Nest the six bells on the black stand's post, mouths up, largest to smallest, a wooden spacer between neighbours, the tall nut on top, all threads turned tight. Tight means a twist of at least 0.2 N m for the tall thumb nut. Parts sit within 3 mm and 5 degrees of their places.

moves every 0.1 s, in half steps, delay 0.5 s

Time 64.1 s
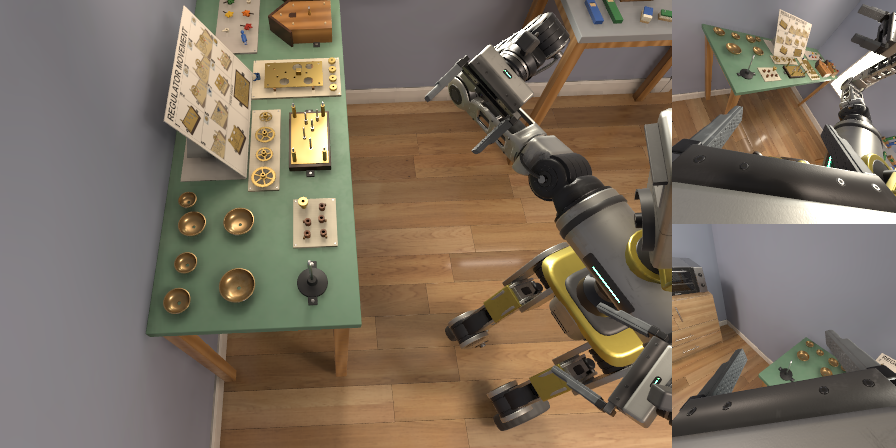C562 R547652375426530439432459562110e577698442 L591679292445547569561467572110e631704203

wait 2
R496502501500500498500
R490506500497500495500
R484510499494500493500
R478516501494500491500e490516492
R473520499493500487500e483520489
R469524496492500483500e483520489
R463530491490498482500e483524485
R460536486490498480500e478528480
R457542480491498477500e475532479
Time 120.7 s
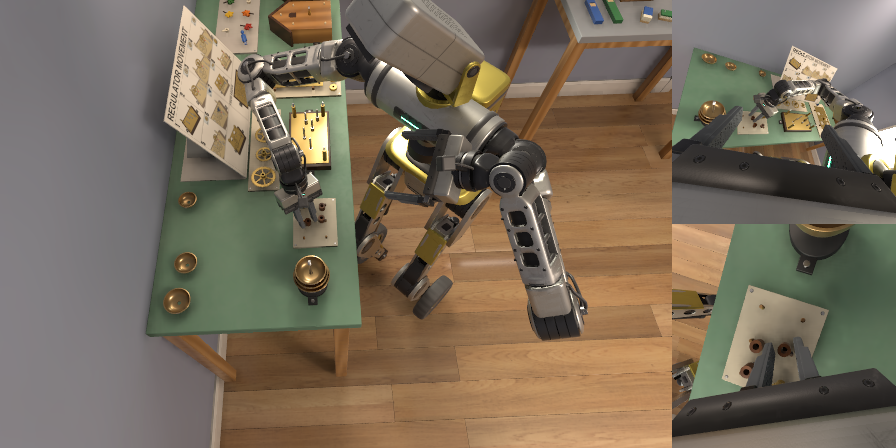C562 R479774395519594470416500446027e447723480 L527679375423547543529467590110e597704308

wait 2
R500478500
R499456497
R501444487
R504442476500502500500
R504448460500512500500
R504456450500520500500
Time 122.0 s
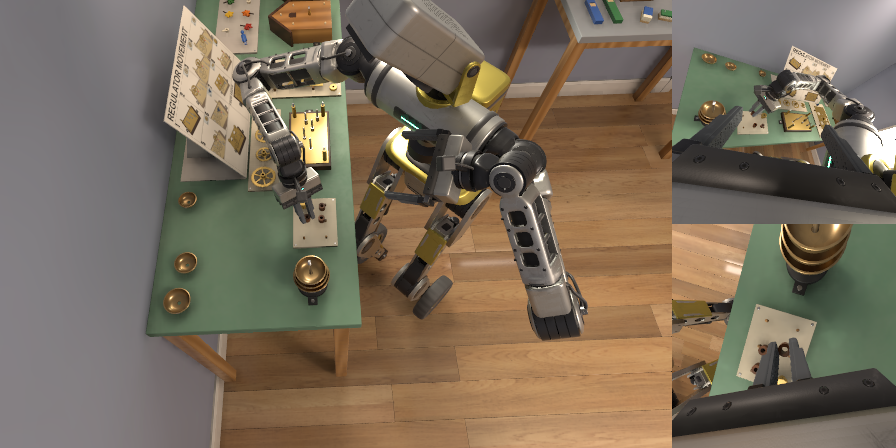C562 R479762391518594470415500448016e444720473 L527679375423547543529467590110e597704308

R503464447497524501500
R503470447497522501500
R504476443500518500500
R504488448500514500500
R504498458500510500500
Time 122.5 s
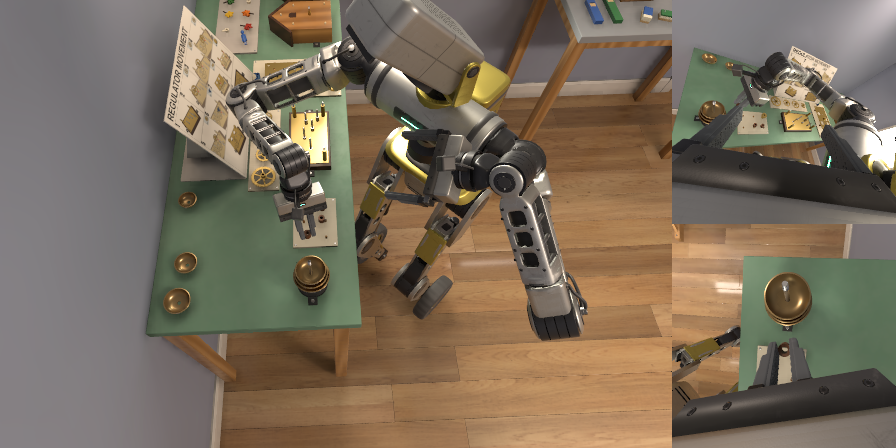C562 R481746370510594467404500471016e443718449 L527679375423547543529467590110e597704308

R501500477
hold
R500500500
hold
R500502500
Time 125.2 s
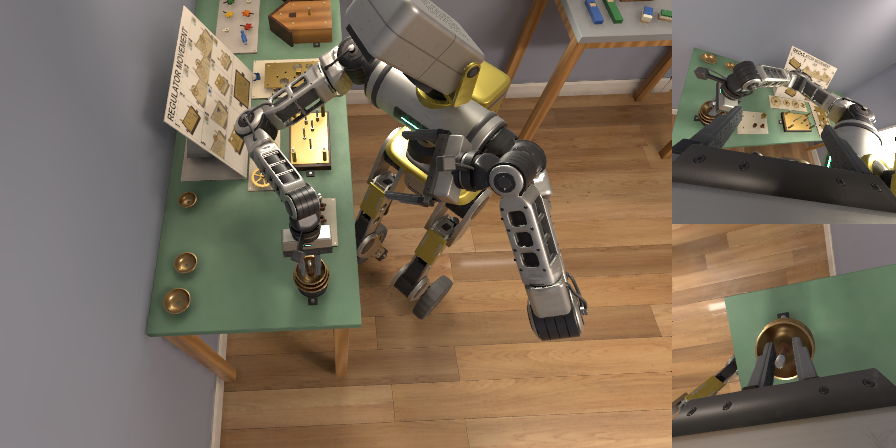C562 R482759352503594466400500491025e449723434 L527679375423547543529467590110e597704308

R428464490496512500540
R418494488496514500540
R420516488495516502540
R422528489494520504521
R420530488492522503500
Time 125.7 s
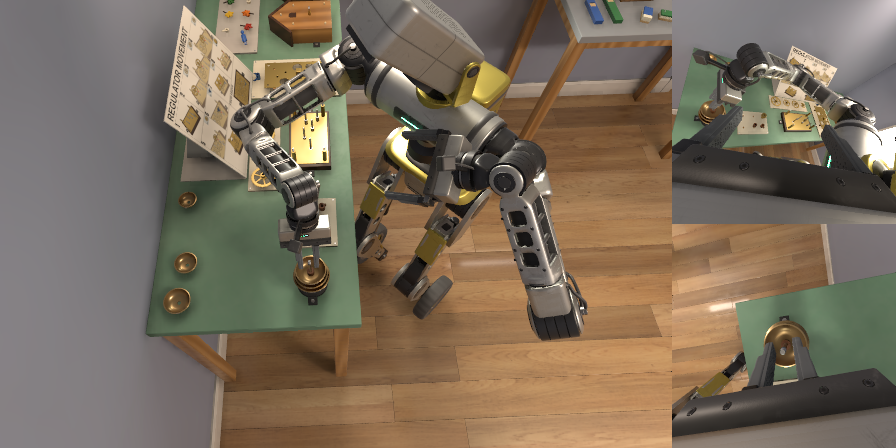C562 R481744352503594465400500492025e448716431 L527679375423547543529467590110e597704308

R414534488493524501500
R406536487493524501500
R401538487492524503500
R402536485492522503500
R404536486492522503500
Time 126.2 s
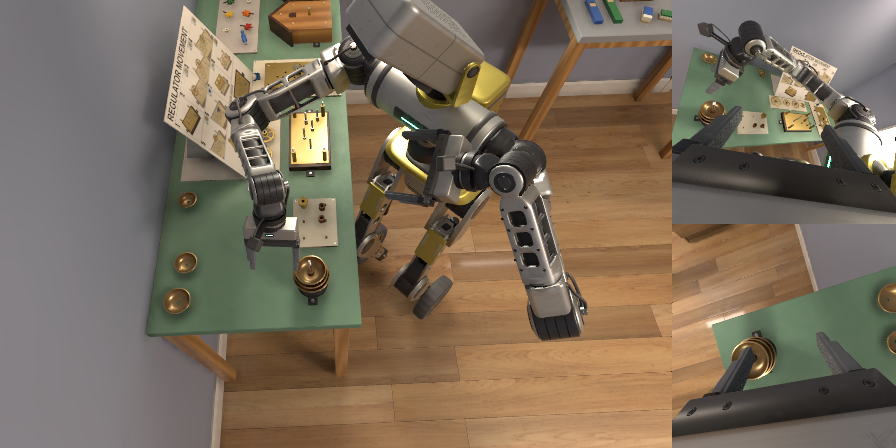C562 R460743349496592461400499507086e445714437 L527679375423547543529467590110e597704308

R406536487492522503500
R406536487492522503500
R404536486490522502500
R407536485492522503500
R412532487493520501500
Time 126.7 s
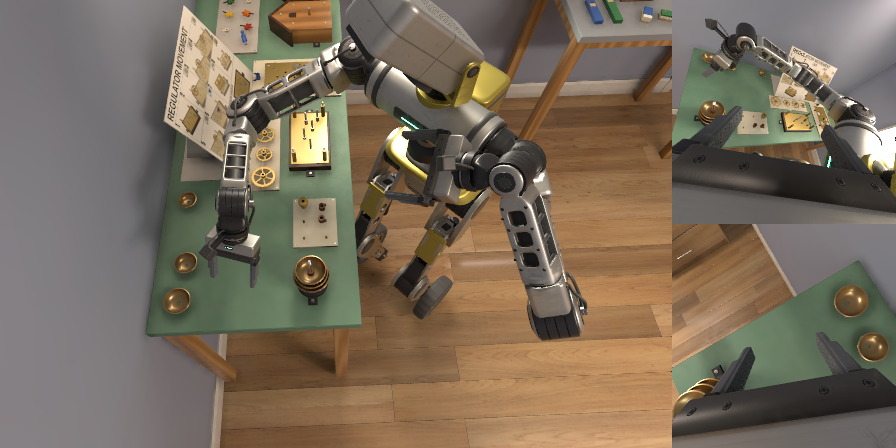C562 R434753345485589457404498529086e445717440 L527679375423547543529467590110e597704308

R431524489495516502500
R454516492495512502500
R479506493
R494500498
hold
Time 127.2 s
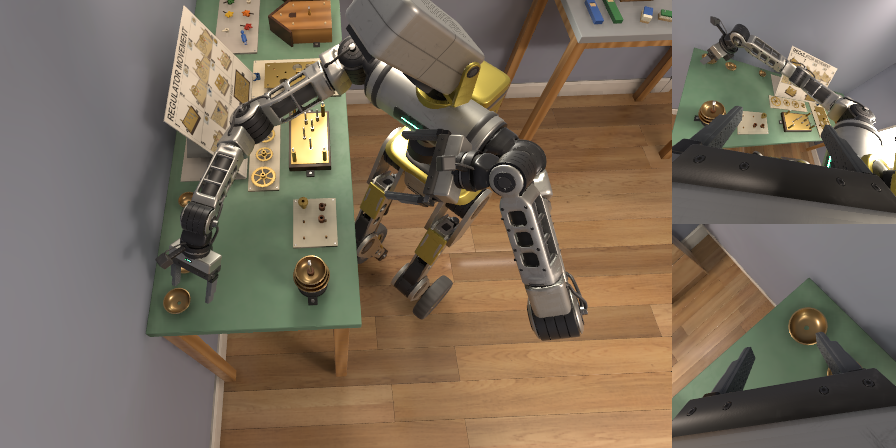C562 R408763342474586455412499548086e447718434 L527679375423547543529467590110e597704308

hold
R500518500
R501536498
R501542498
R499534497
R500520500
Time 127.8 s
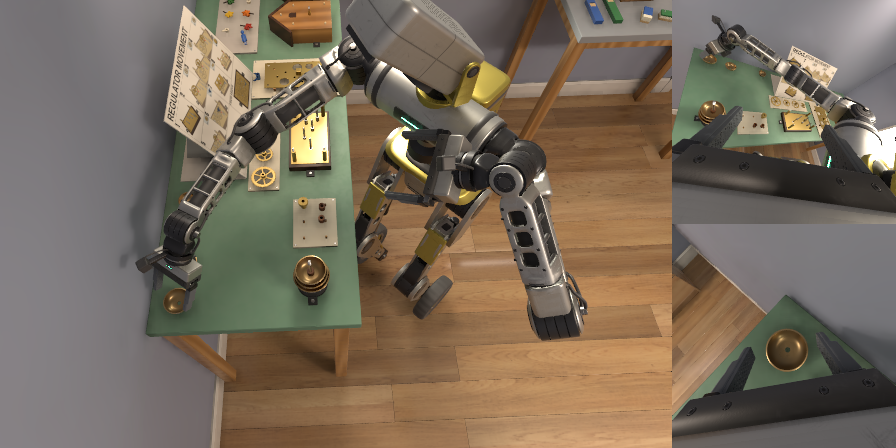C562 R397767340470584455417500556086e450717427 L527679375423547543529467590110e597704308

hold
hold
R500500500500500500469
hold
hold
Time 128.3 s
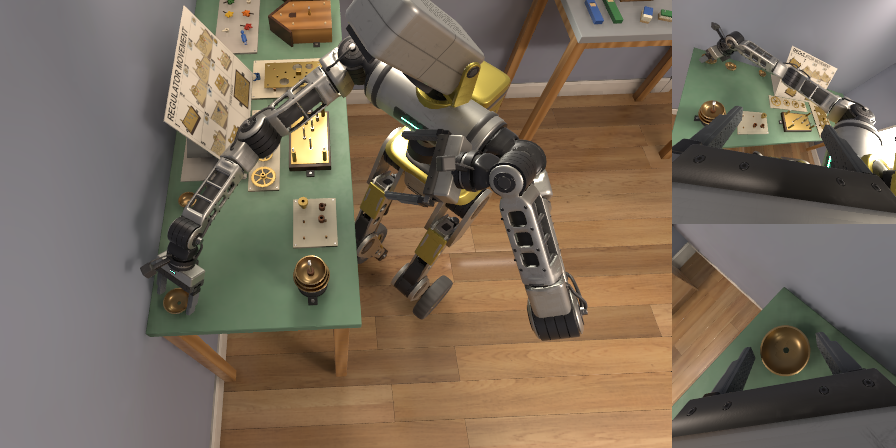C562 R397775340470584455417500556086e452719425 L527679375423547543529467590110e597704308

hold
hold
hold
R500476500
R504452502
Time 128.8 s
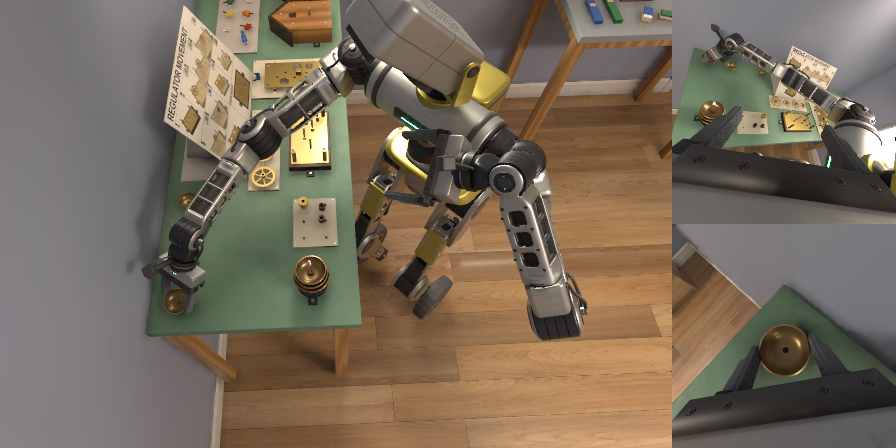C562 R397776340470584455417500556067e452720425 L527679375423547543529467590110e597704308

R518444503
R534450506500498500500
R547460507500490500500
R558472507500484500500
R574474509500480500500
R590468512501478498500
R600462514501478498500
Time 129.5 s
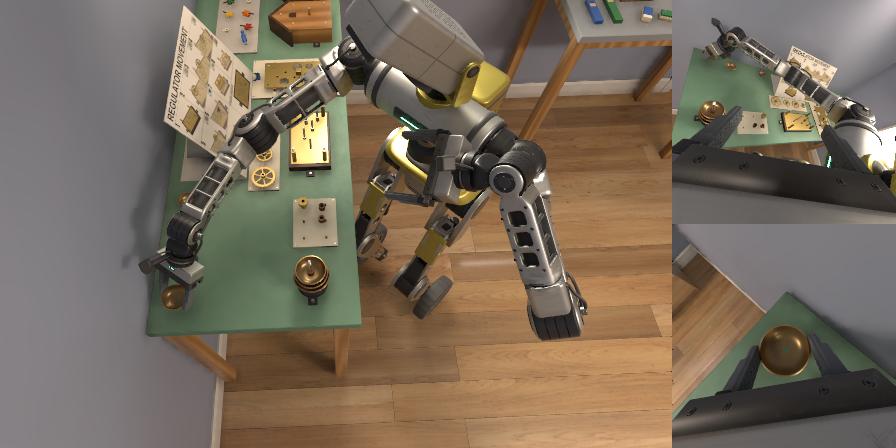C562 R399768340470584455417500556067e450718428 L527679375423547543529467590110e597704308

R605462513500478500500
R605462513500478500500
R602462514501478498500
R602462514501478498500
R603460513500478500500
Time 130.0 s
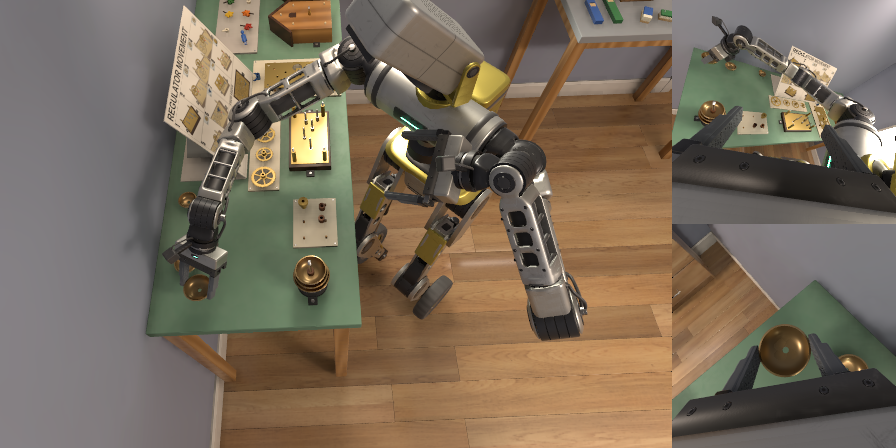C562 R417758343476584451410500543067e445719440 L527679375423547543529467590110e597704308

R599462511500478500500
R593466511501480498500
R574472509501478498500
R558478507500478500500
R560482508498480499500
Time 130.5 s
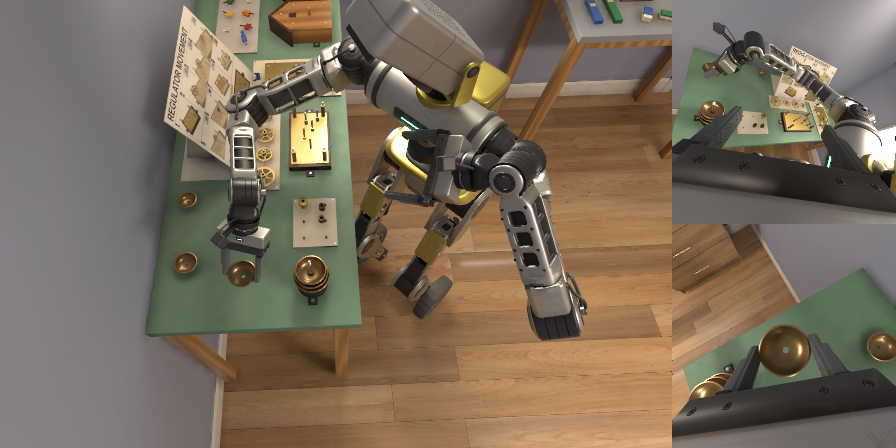C562 R445748347487584447403500524067e444718446 L527679375423547543529467590110e597704308

R568486509500484500500
R563494509500486500500
R549500507500488500500
R526502504
R508502501501498498500
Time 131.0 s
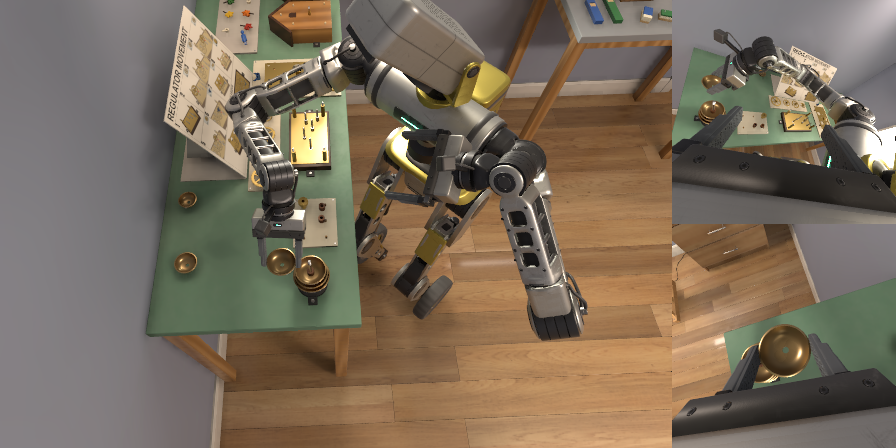C562 R468740350498584446400500504067e444717443 L527679375423547543529467590110e597704308

hold
hold
R500506500
R500516500
R500522500
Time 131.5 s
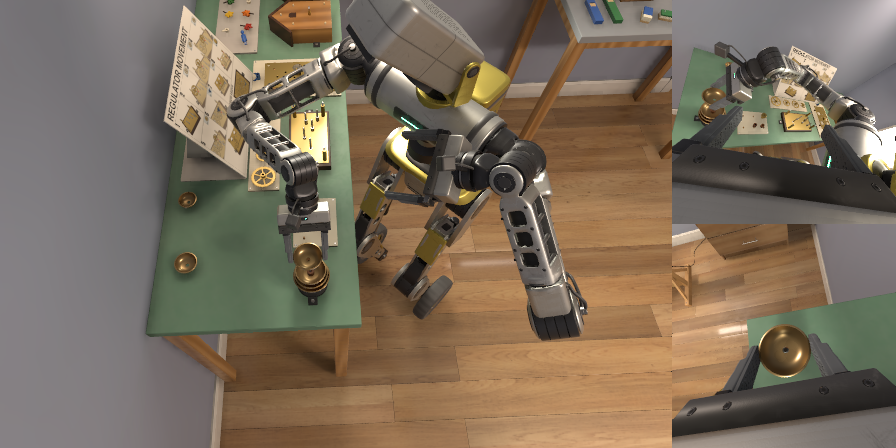C562 R482738352504584446400499492067e445717440 L527679375423547543529467590110e597704308

R500528500
R500544500
R500556500
R500548500
R500534500500500500511
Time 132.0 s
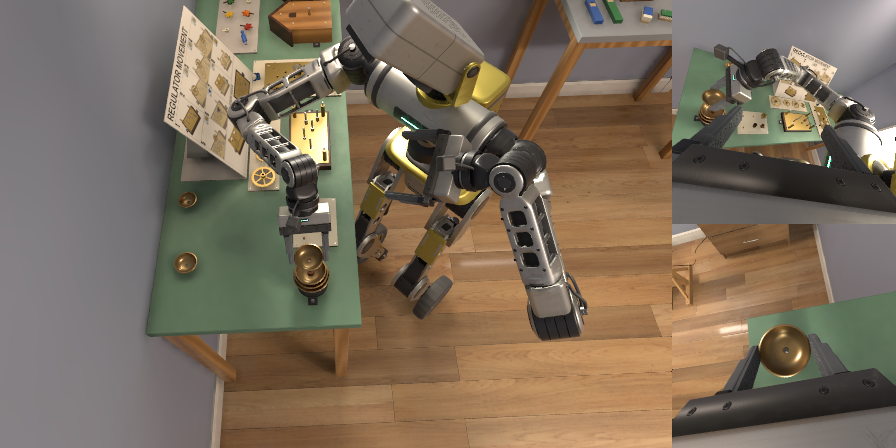C562 R482740352505584446400500492067e445718440 L527679375423547543529467590110e597704308

R500518500
hold
hold
hold
hold
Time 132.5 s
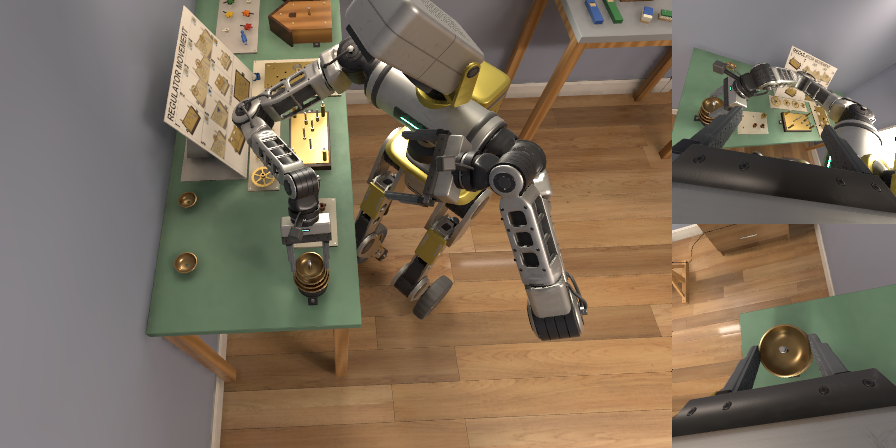C562 R482752352505584446400500492067e447724443 L527679375423547543529467590110e597704308

R500478500
R499454502
R501436509499498502500
R504434521502494501500
R507466546506486502500
R509506567507480503460
R510528569507478503460
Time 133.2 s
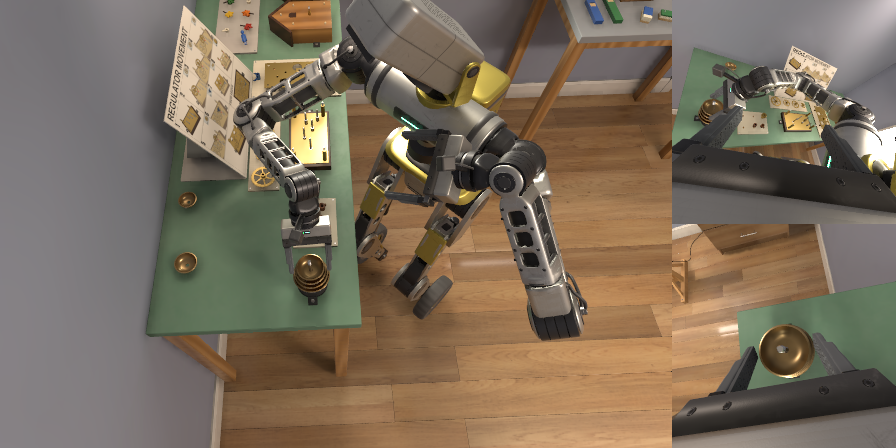C562 R482752352505584446400500492078e447724443 L527679375423547543529467590110e597704308

R510534560507476503461
R508540558510472502500
R509544562512470503500
R510550569511470505500
R510554574511468505500
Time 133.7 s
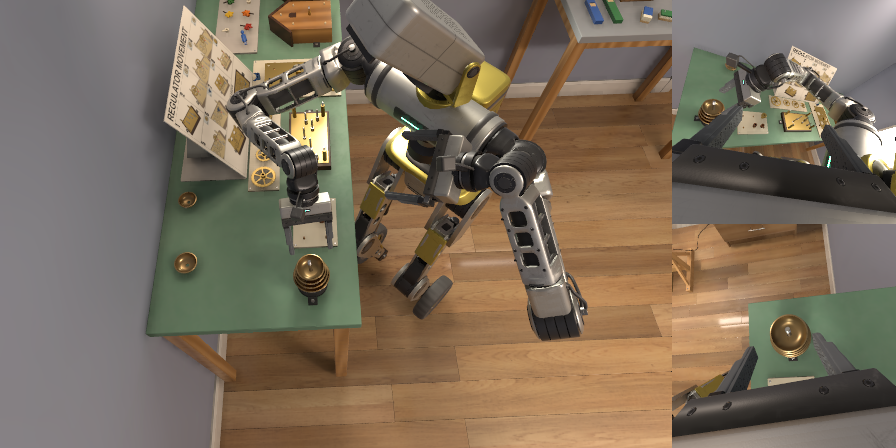C562 R484742362508586449402499482066e443719448 L527679375423547543529467590110e597704308

R509554577511468505500
R509550573511470505500
R508540558509476504500
R505528539506484502500
R502514520
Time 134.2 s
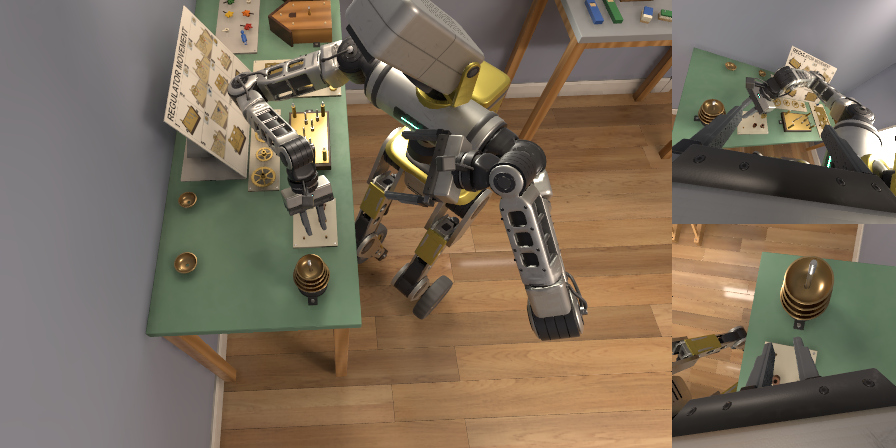C562 R486753379517590460410498457027e443720463 L527679375423547543529467590110e597704308

R500504506
hold
hold
R500500500
R500504500
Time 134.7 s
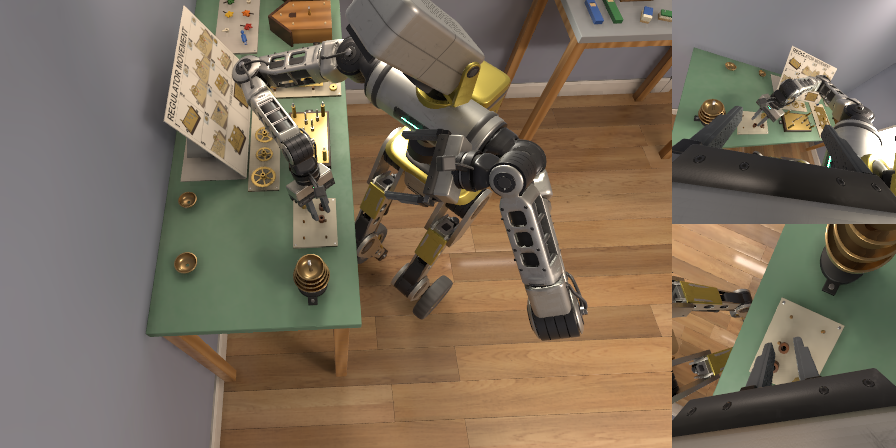C562 R488765396522594472422499437027e445719476 L527679375423547543529467590110e597704308

R500518500
R501532498
R501538498
R500534500
R500520500
R500506500
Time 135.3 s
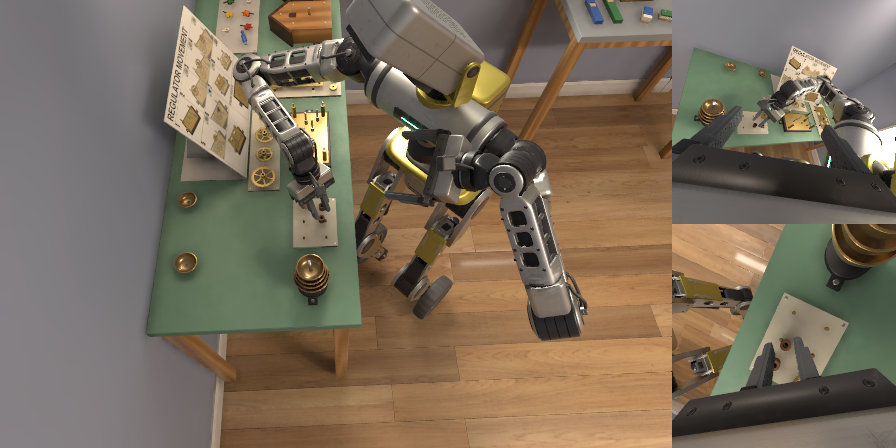C562 R488767397522594473423499436027e445719477 L527679375423547543529467590110e597704308

hold
R500500500502500501481
hold
R500500500
hold
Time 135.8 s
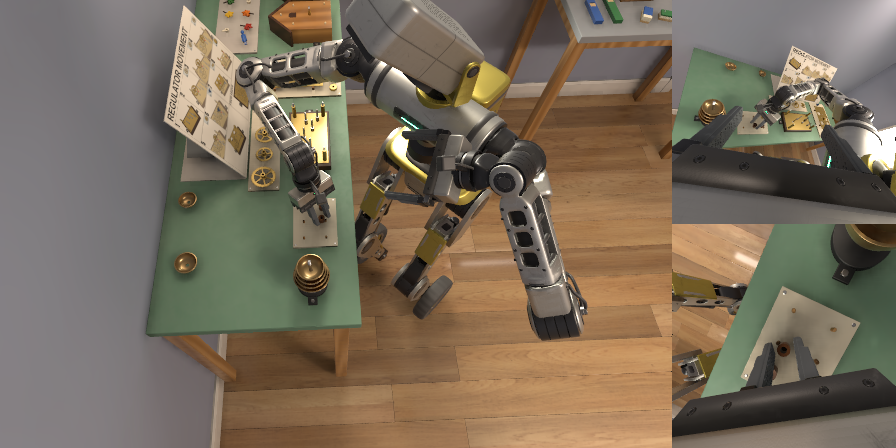C562 R488774397522594473423500436027e446722477 L527679375423547543529467590110e597704308

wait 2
R500474500
R500450496
R498442484500502500500
R497446471500504500500
R495454459500514500500
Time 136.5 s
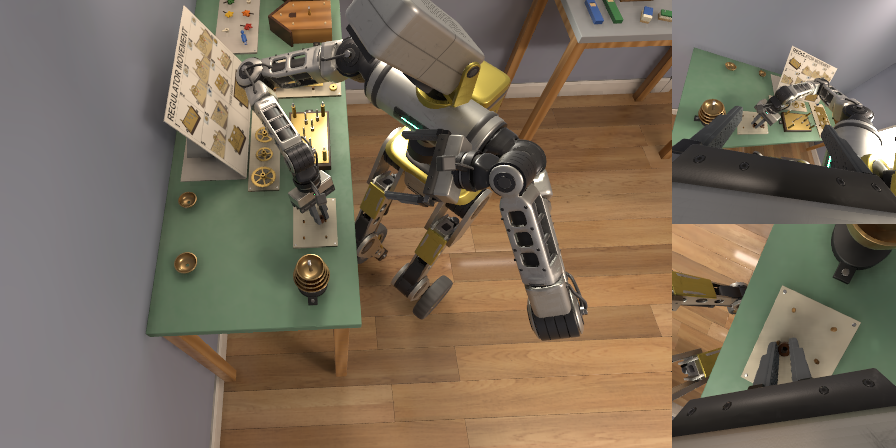C562 R488774397522594474423500436016e446723477 L527679375423547543529467590110e597704308

R493460449500522500500
R491454433500528500500
R488444419498532499500
R488440415498532499500
R488444419500532500500
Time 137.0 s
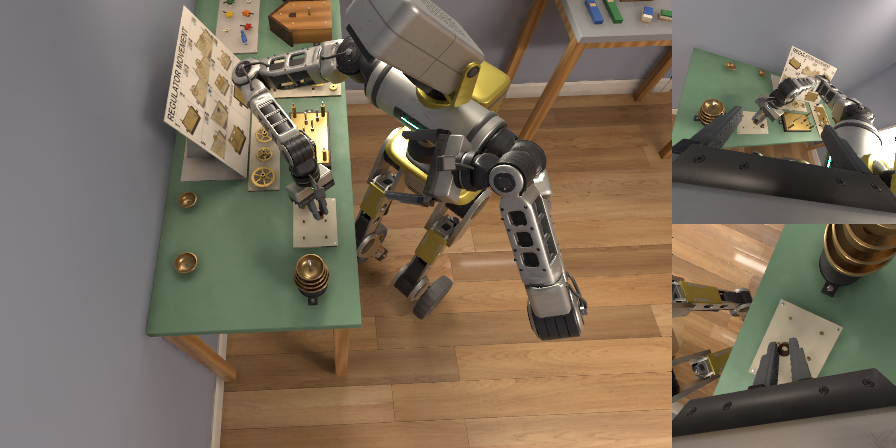C562 R488763394521594473422500437016e444720472 L527679375423547543529467590110e597704308

R490454435500532500500
R493466449499530502500
R493474449499524502500
R491478444500520500500
R492486447500518500500
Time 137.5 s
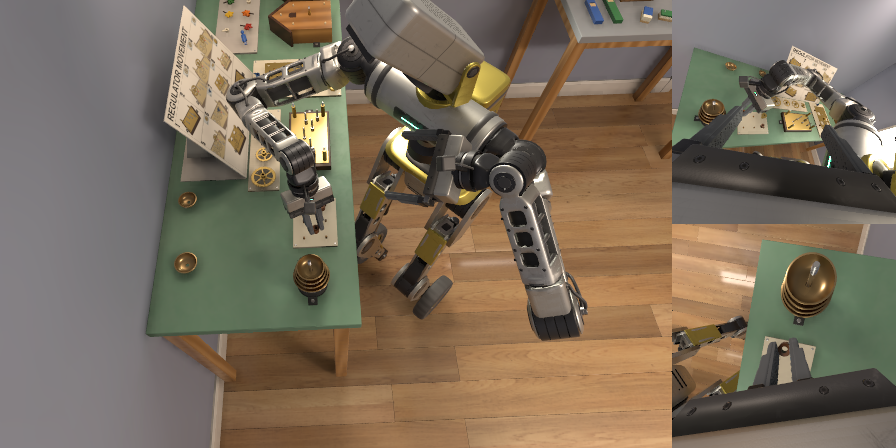C562 R485749375514594469408500460016e443718452 L527679375423547543529467590110e597704308

R493496454497516501500
R496500472
R499502491500502500500
hold
hold
